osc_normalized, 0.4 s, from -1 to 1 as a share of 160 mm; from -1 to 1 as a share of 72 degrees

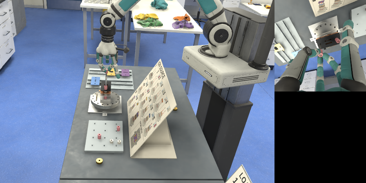R 551 -174 191, 0 0 -100, 100 0 0, 9, tips 0 -11 146, 95 -31 143, 8 11 146, -8 10 146, -89 -29 145. Base. Camera 911 1027 793, -35 -79 -50, -93 37 8

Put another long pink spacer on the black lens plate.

[-0.002, -0.002, -0.099, 0.000, 0.000, 0.000, 1.00, 0.000, 0.000, 0.000, 0.000, 0.000, 0.000, 0.000, 0.000, 0.000, 0.000, 0.000, 0.000, 0.000, 0.000, 0.000, 0.000, 0.000, 0.000]
